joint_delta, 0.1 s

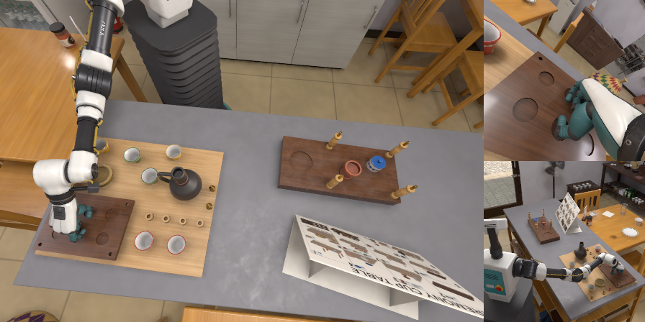R joints 42 48 42 22 -57 21, 475 -732 27, 0 0 -100, 64 -77 0, 20, tips 16 22 107, 17 69 108, 6 44 69, -10 41 62, -21 40 56. Torso joints 348. Base. Camera 883 -452 791, -28 30 -91, 69 73 3

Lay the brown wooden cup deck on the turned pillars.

R496504514501490505485t501505498i502491497r500500499l500500500 B500500500
